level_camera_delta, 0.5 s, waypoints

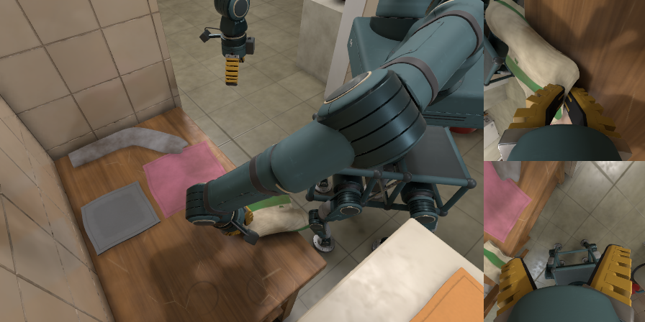R -33 474 758, 0 100 0, 16 0 99, 87. L -21 649 356, 34 89 29, -72 45 -53, 1. Camera 1231, -2 76 65, 100 3 0

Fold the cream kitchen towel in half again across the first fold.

R500500500 L460502454488504511501
